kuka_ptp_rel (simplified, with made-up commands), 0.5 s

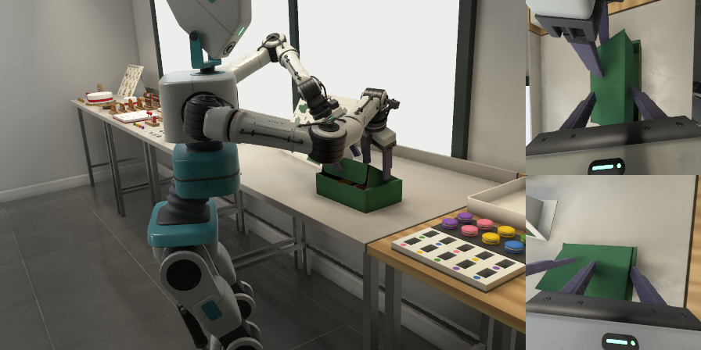R joints 77 26 -72 83 83 -76 32, 565 -31 118, 17 40 -90, 39 -87 -31, 83. L joints 117 21 -119 112 80 -58 36, 491 40 130, 43 -10 -90, -79 -53 -31, 84. Torso joints 352. Base. Camera 74 -1456 582, 9 95 -30, 99 -11 -6

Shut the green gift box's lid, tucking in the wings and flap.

R: PTP_REL {A1 3.22, A2 -4.33, A3 -5.04, A4 0.69, A5 -6.16, A6 -5.43, A7 5.91}
R: GRIP(85.0)
L: PTP_REL {A1 1.02, A2 2.46, A3 1.08, A4 2.52, A5 4.35, A6 0.53, A7 -0.80}
L: GRIP(83.7)
